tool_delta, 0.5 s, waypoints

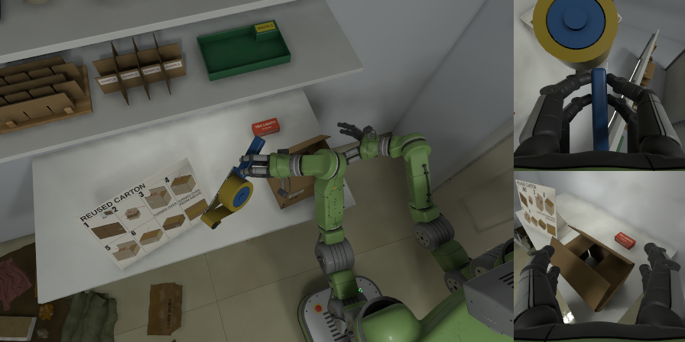R 292 1016 573, -82 48 32, 38 5 92, 126, tips 18 -74 146, 18 74 147, -18 74 147, -18 -74 146. L -23 908 431, -89 42 17, -44 -87 -22, 15, tips 18 14 146, 18 -17 145, -18 -16 145, -18 16 147. Base. Camera 1335, 1 91 42, 100 -1 0

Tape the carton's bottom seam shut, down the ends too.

R542439584486512501500t500499500i500500500m500500500r500500500 L406468398515463497485t500475487i501537479m501534482r501466482 B500499500
